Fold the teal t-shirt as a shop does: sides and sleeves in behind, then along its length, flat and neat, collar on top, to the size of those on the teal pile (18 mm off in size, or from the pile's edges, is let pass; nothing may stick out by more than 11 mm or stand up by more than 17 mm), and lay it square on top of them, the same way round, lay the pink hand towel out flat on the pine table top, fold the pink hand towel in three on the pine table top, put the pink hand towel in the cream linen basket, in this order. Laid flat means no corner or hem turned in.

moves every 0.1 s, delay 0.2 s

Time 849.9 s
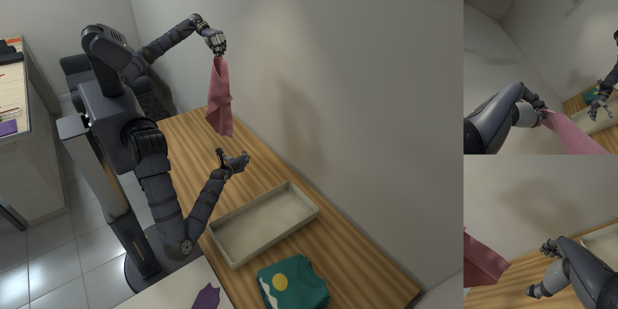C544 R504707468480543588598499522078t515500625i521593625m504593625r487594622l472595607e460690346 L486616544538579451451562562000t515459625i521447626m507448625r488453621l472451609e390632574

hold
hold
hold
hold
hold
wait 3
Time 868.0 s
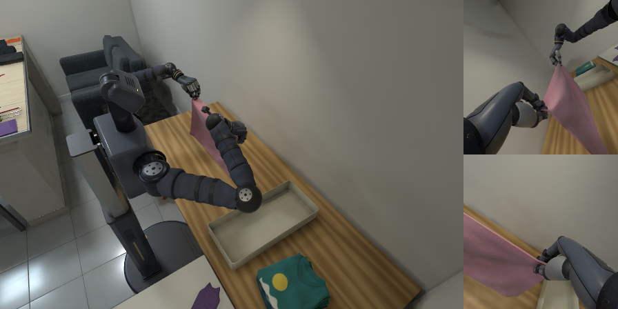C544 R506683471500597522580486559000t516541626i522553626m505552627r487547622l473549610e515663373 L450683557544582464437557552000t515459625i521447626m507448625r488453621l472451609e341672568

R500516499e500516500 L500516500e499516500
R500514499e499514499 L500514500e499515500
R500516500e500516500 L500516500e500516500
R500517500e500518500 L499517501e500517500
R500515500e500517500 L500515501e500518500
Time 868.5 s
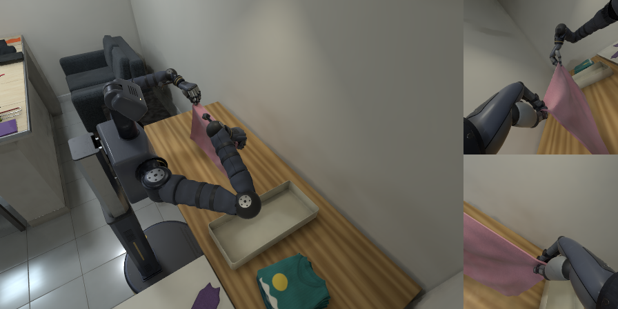C544 R506692471500597522580486559000t516541626i522553626m505552627r487547622l473549610e515672373 L450692557544582464437557552000t515459625i521447626m507448625r488453621l472451609e341680568

R500511499e500514501 L500511500e501518500
R500506499e500509501 L500506500e500511500
L499502500
hold
hold
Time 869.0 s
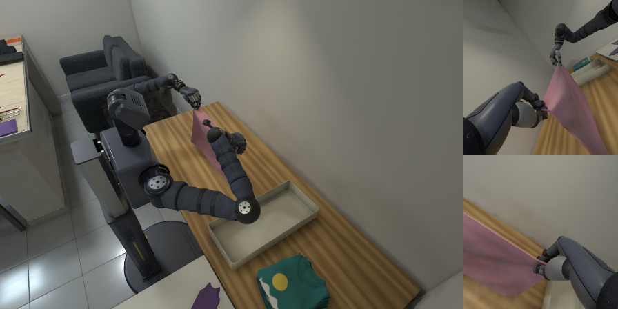C544 R506699471500597522580486559000t516541626i522553626m505552627r487547622l473549610e515680373 L450699557544582464437557552000t515459625i521447626m507448625r488453621l472451609e341689568

hold
hold
hold
hold
hold
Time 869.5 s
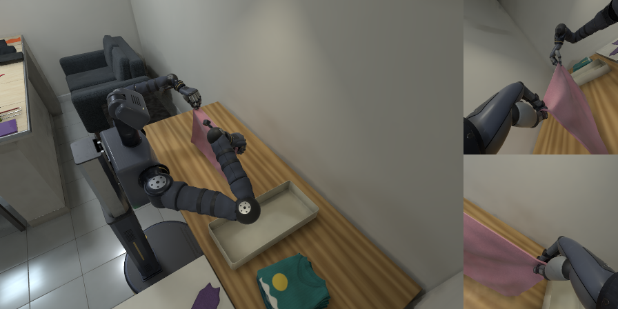C544 R506699471500597522580486559000t516541626i522553626m505552627r487547622l473549610e515680373 L450699557544582464437557552000t515459625i521447626m507448625r488453621l472451609e341689568

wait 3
B492500500
B477500500
B462500500
B454500500
B455500500
B463500500
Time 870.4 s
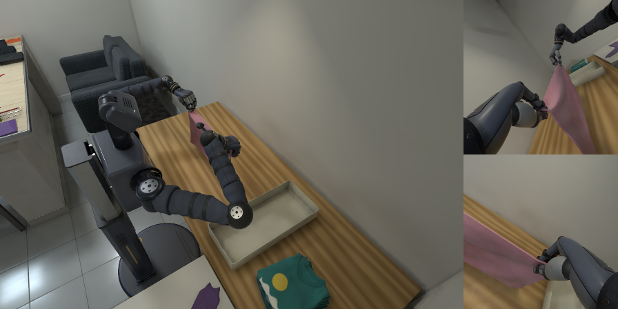C544 R496699465500598522580487559000t516541626i522553626m505552627r487547622l473549610e507680368 L440699551544582464436557552000t515459625i521447626m507448625r488453621l472451609e334689563

B477500500
hold
hold
hold
hold
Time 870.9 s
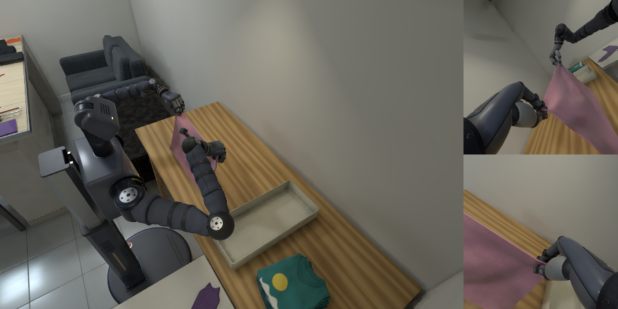C544 R484699457501597523580486559000t516541626i522553626m505552627r487547622l473549610e494680359 L428699543545582464437557552000t515459625i521447626m507448625r488453621l472451609e320689554

hold
hold
hold
hold
hold
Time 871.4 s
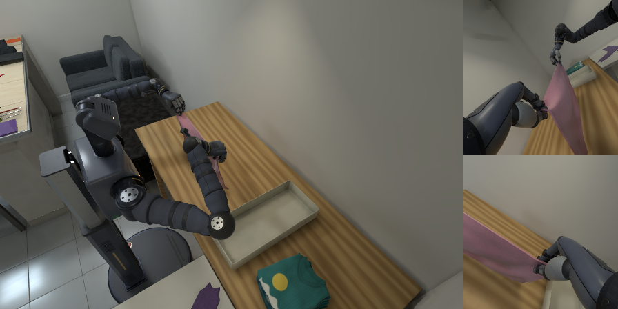C544 R484699457500597523580486559000t516541626i522553626m505552627r487547622l473549610e494680360 L428699543545582464437557552000t515459625i521447626m507448625r488453621l472451609e320689554

hold
R499501500 L499501500
R500507500e500507500 L500506500e500507500
R501514500e500515500 L500514500e500515500
R501519499e500519499 L500519500e500520500
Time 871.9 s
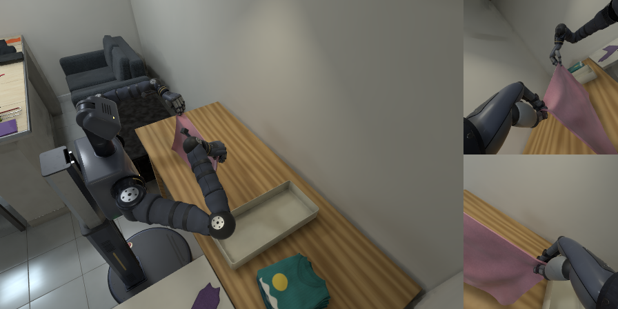C544 R484700457500597523580486559000t516541626i522553626m505552627r487547622l473549610e494681360 L428700543545582464436557552000t515459625i521447626m507448625r488453621l472451609e320690554

R500517500e500518500 L500518500e500518500
R499512500e500513500 L500512500e500513500
hold
R500500499
hold
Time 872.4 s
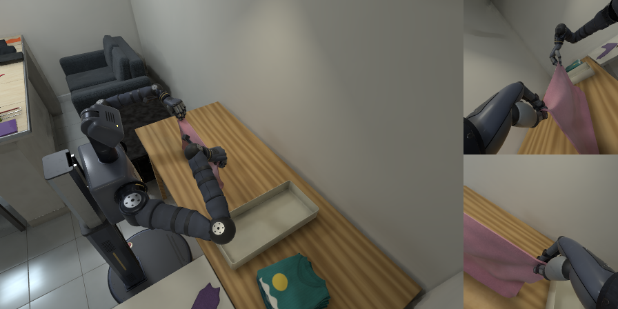C544 R484708457500597522580486559000t516541626i522553626m505552627r487547622l473549610e494689360 L429708543544582464437557552000t515459625i521447626m507448625r488453621l472451609e320697554

hold
hold
R496500497 L496500498
R492500495500501499500 L492500495501499501500
R488500493500501498500 L488500492
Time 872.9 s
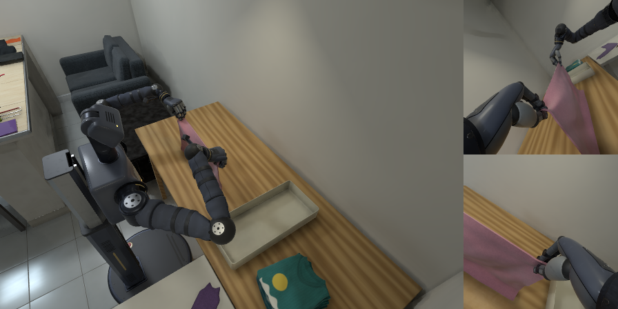C544 R484708457500597522580486559000t516541626i522553626m505552627r487547622l473549610e494689360 L428708543544582464437557552000t515459625i521447626m507448625r488453621l472451609e320698554

R486501491499501498500 L486501490501499501500
R487502491499501498500 L487502491501499502500
R489503493499501498500 L489503492501498502500
R494504496499501499500 L493504495501498502500
R498504499498501500500 L498504499501499502500
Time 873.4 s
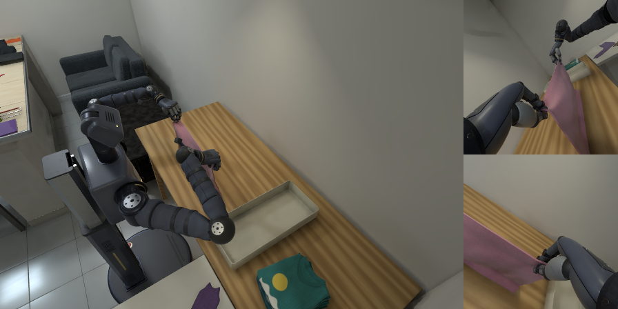C544 R478708453504597522580484557000t516541626i522553626m505552627r487547622l473549610e494688359 L422708539543584466434555551000t515459625i521447626m507448625r488453621l472451609e313694551

R503506503498501501500 L503506502
R508508505497500502500 L507508505
R511509507497499502500 L511509507
R513509508497499502500 L513509508
R514510509497500502500 L513510509
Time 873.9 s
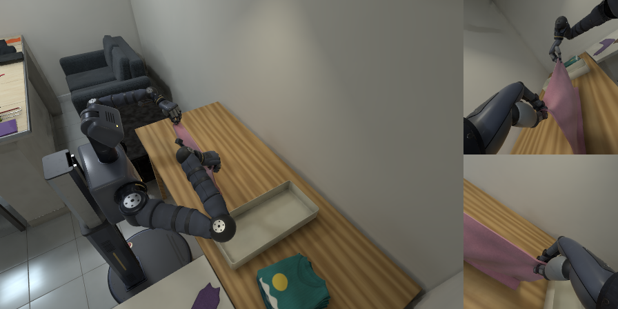C544 R479712454503598518581487557000t516541626i522553626m505552627r487547622l473549610e494688361 L423712539542585468432553551000t515459625i521447626m507448625r488453621l472451609e312694550

R514511509498500502500 L514511509
R514511508498500501500 L513511509
R513510508497500501500 L512510508
R511510507497499502500 L510510507
R510510507497500502500 L510510507
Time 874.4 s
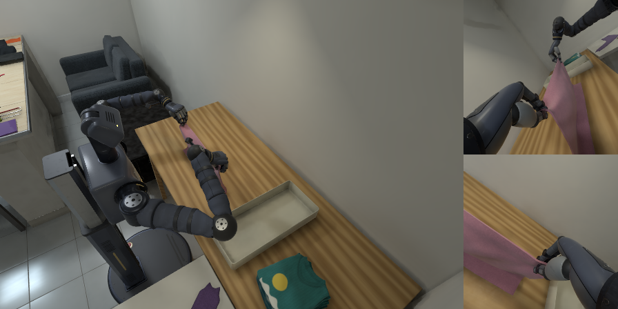C544 R486718459500599513581493558000t516541626i522553626m505552627r487547622l473549610e495692364 L430718544542585468432553551000t515459625i521447626m507448625r488453621l472451609e320699554

R511510506497500501500 L510510507
R511510507497500501500e501499507 L510510506
R510510507497500502500 L510510506
R510509506497500502500 L510510507
R510510506497500502500 L509510507e508503502
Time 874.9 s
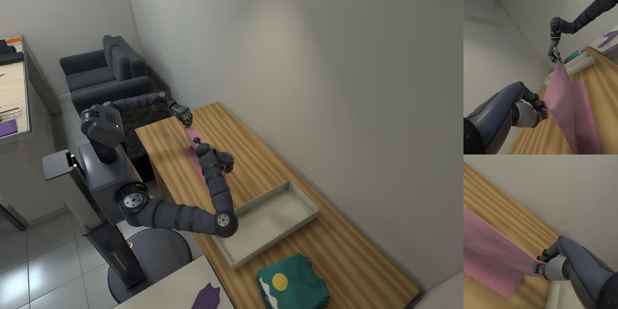C544 R492724463496600506581499559000t516541626i522552626m505552627r487547622l473549610e496693368 L436724548542585468432553551000t515459625i521447626m507448625r488453621l472451609e326703556

R510511507496500502500 L509510506e508501502
R510511507496499501500 L510510506
R511510506497499501500 L510511507
R511510506497500502500 L510511506
R510511506497500502500 L510510506
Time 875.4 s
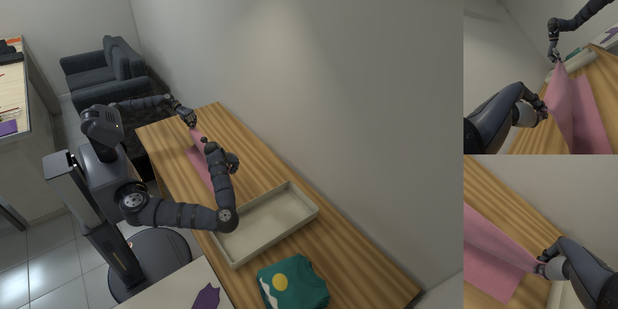C544 R498730467492600499580507559000t516541626i522552626m505552627r487547622l473549610e497695374 L442730552542585468432553551000t515459625i521447626m507448625r488453621l472451609e333706558

R510511506497500501500 L510510506
R510510507497500501500 L509511507
R510510507497500502500 L509511507
R510511506497500502500 L509510506
R511511506498500502500 L510510506
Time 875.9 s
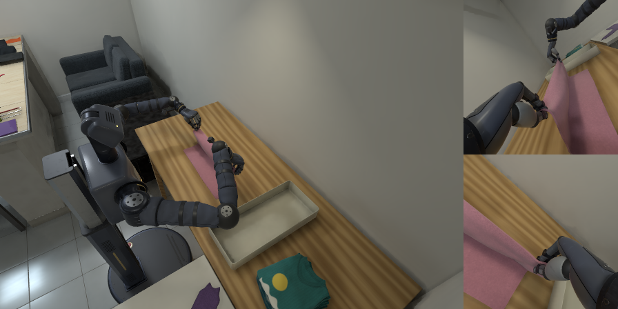C544 R503735470489599493580513559000t516541626i522552626m505552627r487547622l473549610e498696378 L447736555542585468432553551000t515459625i521447626m507448625r488453621l472451609e339709559

R510511506498500502500 L510511506
R510511506498500502500 L509511506
R510511506498500503500 L509511506
R510511506498500503500 L509511507
R510511506498500502500 L509511507
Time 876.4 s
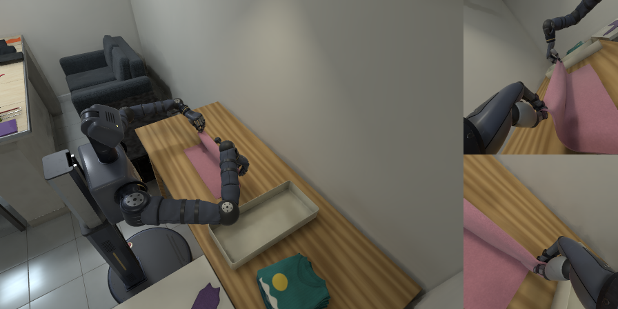C544 R509742473485598489579519558000t516541626i522552626m505552627r487547622l473549610e498699383 L453742559542585468432553551000t515459625i521447626m507448625r488453621l472451609e345713559

R510511506498500502500 L510511506
R510511506498500502500 L510511506
R510511506499500503500 L509511506
R510511506499500503500 L509510506
R510511506498500502500 L509510506
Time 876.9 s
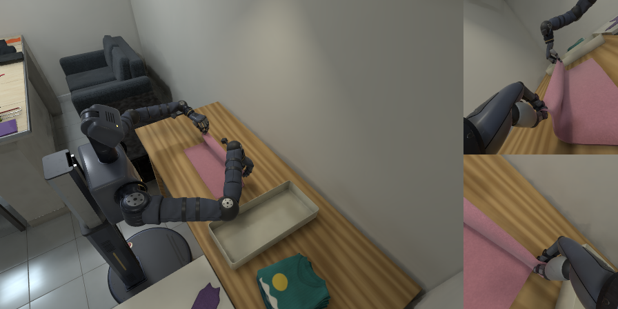C544 R514748477480597485578525557000t516541626i522552626m505552627r487547622l473549610e498701389 L458748562542585468432553551000t515459625i521447626m507448625r488453621l472451609e353717559

R510511506498500502500 L510510507
R510511506498500502500 L510511507
R510510507498500503500 L510510507e515501498
R511510507498500503500 L510510506
R511510506498500502500 L510509506
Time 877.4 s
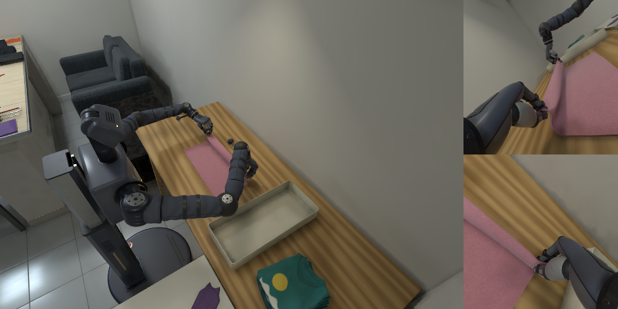C544 R519754480475595481577532556000t516541626i522552626m505552627r487547622l473549610e497704395 L464754566542585468432553551000t515459625i521447626m507448625r488453621l472451609e361720557

R511510506499500502500 L510510507501499501500
R511509507499500502500 L510509507501498501500
R511509507498500501500 L511509507501498501500
R511509507498500501500 L511508507502498501500
R511508506499500502500 L510507507
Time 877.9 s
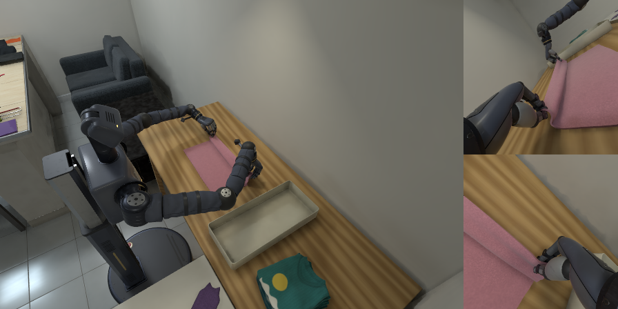C544 R525760484470593478575537555000t516541626i522552626m505552627r487547622l473549610e495706404 L469760570542585469431552550000t515459625i521447626m507448625r488453621l472451609e370721555

R509507505499500502500 L509507506501499501500
R507505504 L507505504
R505504503 L505503503
R502502501500500500500
R501500500
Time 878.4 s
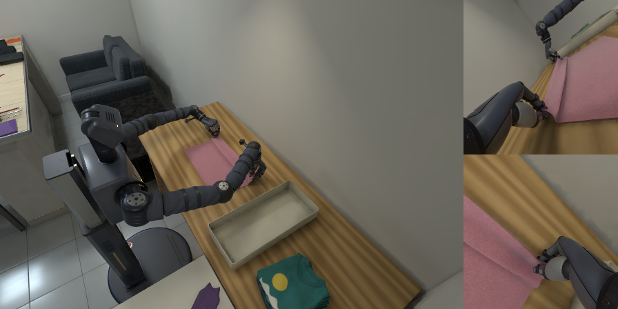C544 R530763487467591476574541554000t516541626i522552626m505552627r487547622l473549610e492707413 L474764573541587471429550550000t515459625i521447626m507448625r488453621l472451609e380721553

hold
hold
hold
L500500500500499500500
Rt504541477i496475488 L500501500t505461478i497523489r500499500
R501500501t503529486i498485493m500494495r500506501l498505500 L501501501500500500500t503473486i498514493m498505496r499494501l499495501
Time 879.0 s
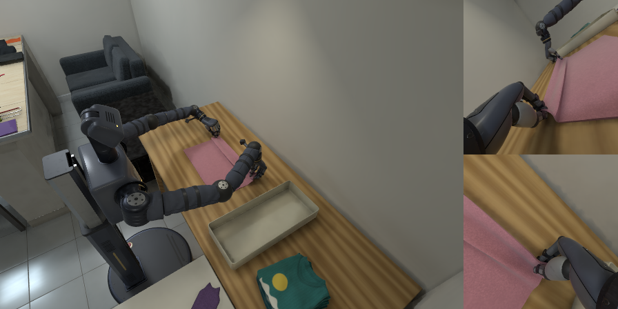C544 R531764488467591476574541554000t516541626i522552626m505552627r487547622l473549610e492707414 L475764573541587471429550550000t515459625i521447626m507448625r488453621l472451609e381721552

R502501503500500499500t500503496i499503499m499508498r499514501l497516501 L504501501t500498497i499496499m498491499r499486501l499486501
R503502504t499484499i499516500m499514499r499521500l500519500 L505501501t499516500i499485500m498483500r499478501l500479501
R503502504501500499500t498480499i497514498m500513499r501515500l501515500 L505501501t501519500i501483500r500483500l501484500
Rt499480500i498516498m500513500r501509499 Lt501519500i501484499m499488500r501489499l501492499
Rt499491500i499507499m500507500r501506500l501506499 Lt500508500i500494499m499495500l501495499
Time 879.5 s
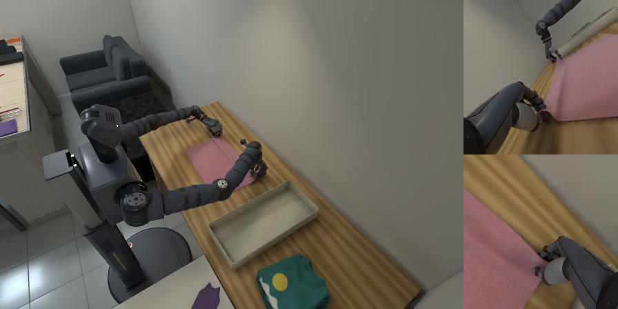C544 R532764489468592476574540554012t516535624i522562626m504563625r486563622l471565610e491707416 L476765573541587471429550550014t515466624i521438626m505436625r486436622l471434611e384721551

Rt500498500m500503500 L500500499t500501500i500499500m500498500r501498500
L500500500
R502500500501500499500t500501500 L500500502
R504499501501500498500 L500499504
R505498502502500497500 L499498507
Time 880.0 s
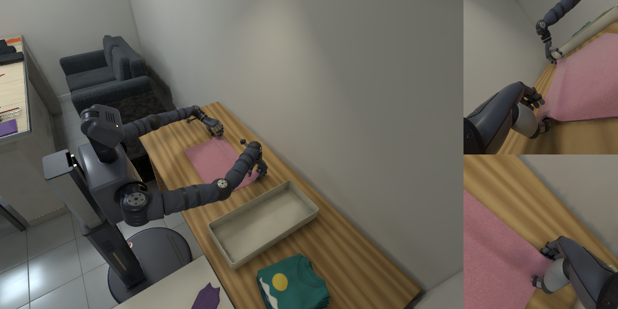C544 R532764489469592477574539555035t515522624i521572625m504571625r488572622l473573609e491707416 L477765574541587471429550550034t515478624i521429626m504429625r488429622l472427609e385721551

R507497503503500496500 L498498510
R508496502503501496500e502496496 L497497510501500501500
R508495502504500495500e503496492 L495497510502500502500
R508494501505500494500e504497490 L493495510502500503500e528482487
R509493501505500494500 L492493508502500503500e524484491
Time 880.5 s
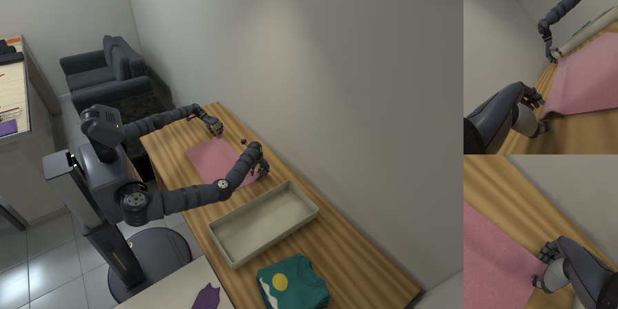C544 R536763491475595482577531556034t515522624i521572625m504571625r488572622l473573609e491706415 L476764578540587472429549550034t515477624i521429626m504429625r488429622l472427609e392718548

R507491500504500494500 L494492507502500503500e502492501
R504491499504500494500 L495494507502500503500e487499509
R502490499503499495500 L496493507502499503500e479501513
R501490497502497497500 L497492505502498503500
R500491496502496498500 L497491503502498503500
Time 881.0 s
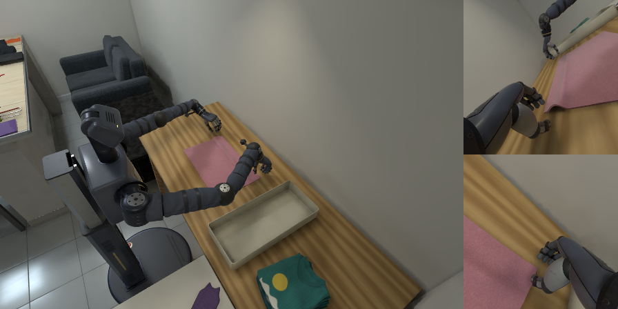C544 R540759491486599490579517558034t515522624i521572625m504571625r488572622l473573609e494705409 L472760583535590475426543551034t515477624i521429626m504429625r488429622l472427609e397712547

R501491496502497498500 L496492501502498503500
R501490497502497498500 L496491501502498503500
R500490497502497499500 L495490501502498503500
R500490497502497499500 L496489500502497503500
R500490496502497498500 L495489499502497503500
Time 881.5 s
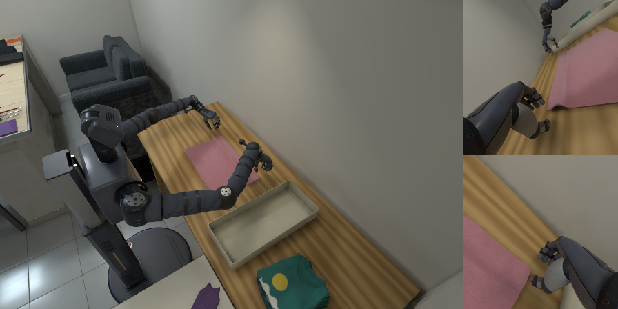C544 R541754490491599493576512564034t515522624i521572625m504571625r488572622l473573609e495703403 L470756585530593480422536550034t515477624i521429626m504429625r488429622l472427609e385712554

R499489495502496498500 L495488499502498503500
R499488495502496498500 L495487499502498503500
R499488495502497498500 L494487499502498503500
R498489496501497498500 L494486498501498503500
R498488495501497498500 L494486498502498503500
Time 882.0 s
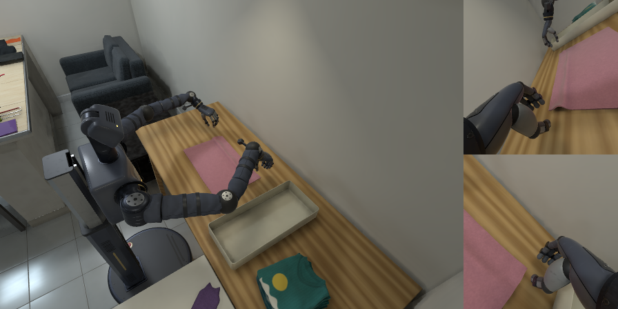C544 R540747487495600497572506569034t515522624i521572625m504571625r488572622l473573609e497702397 L466749584525596486417529548034t515477624i521429626m504429625r488429622l472427609e374708558

R497488495502497498500 L494486498502498503500
R497488494502497498500 L494486497502498503500
R497490494501497499500 L495487497501498503500
R497492496501498499500 L496490498501499502500
R498494498 L498493499501499501500
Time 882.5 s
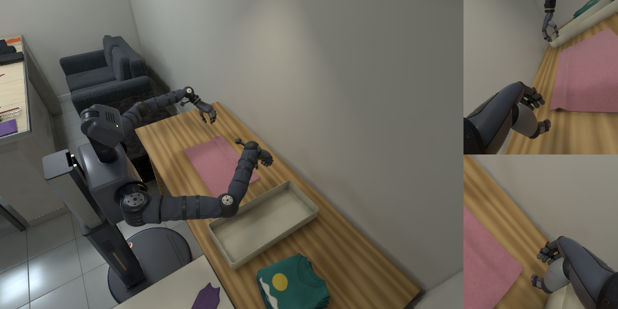C544 R539741485499600499568501573034t515522624i521572625m504571625r488572622l473573609e498700392 L463742583520597490414523545034t515477624i521429626m504429625r488429622l472427609e369705559

R499497499501499500500 L499497499
Le499495501
hold
L500499500
B501500500
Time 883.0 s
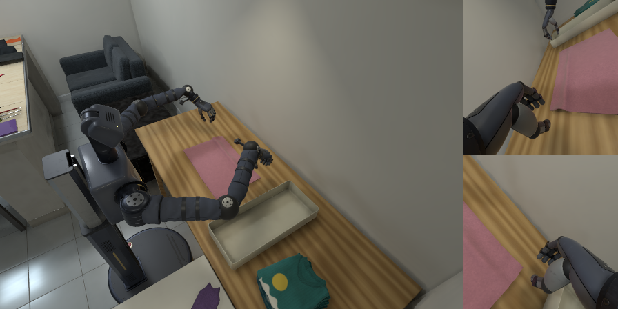C544 R539739484500600500567500575034t515522624i521572625m504571625r488572622l473573609e498700389 L462739583519598491413521544034t515477624i521429626m504429625r488429622l472427609e367702560

B509500500
B522500500
B531500500
B529500500
B517500500
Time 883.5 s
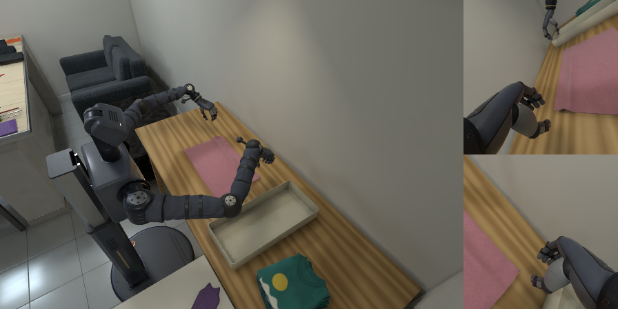C544 R543738487500600501567499575034t515522624i521572625m504571625r488572622l473573609e502700392 L467739586519598491413521544034t515477624i521429626m504429625r488429622l472427609e371702563

L496496498500500500500
hold
hold
hold
L505504502
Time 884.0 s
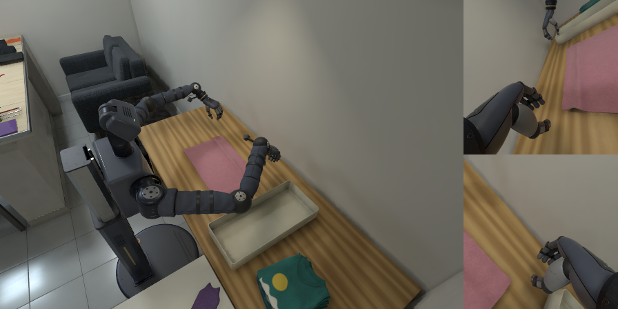C544 R549739491500600500567500574034t515522624i521572625m504571625r488572622l473573609e508700396 L473739590519598490413521544034t515477624i521429626m504429625r488429622l472427609e377701567

hold
hold
hold
hold
R499501501500497500500t500501500m500499500r500498500l500498500 L502501499500501501500t500498500i500502500m500501500r500502500l500501500
